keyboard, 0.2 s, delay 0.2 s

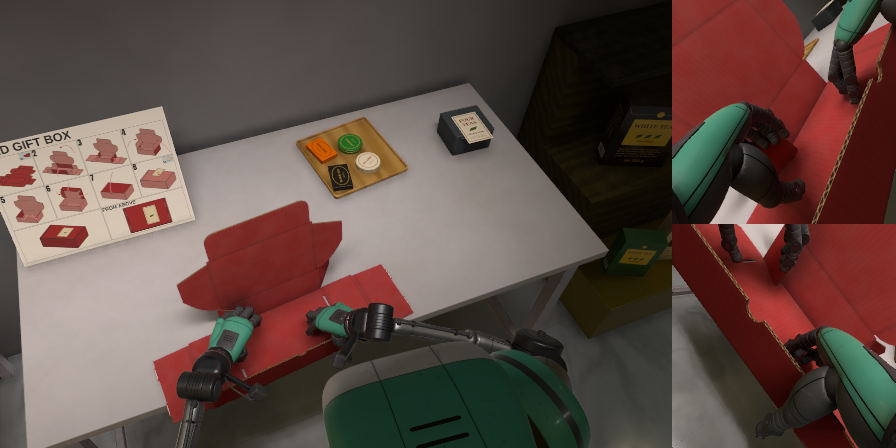R 0 1159 579, -2 100 0, -78 -1 63, 93, tips 15 -7 125, 21 102 126, 3 101 123, -12 98 122, -28 98 106. L -174 1126 575, 8 91 41, -29 42 -86, 55, tips 15 -12 124, 22 -82 125, 4 -82 126, -12 -82 122, -27 -84 109. Base. Camera 1174, 1 78 62, 100 -1 0

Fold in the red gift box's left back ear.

R> x1 L> a1 f1 w1
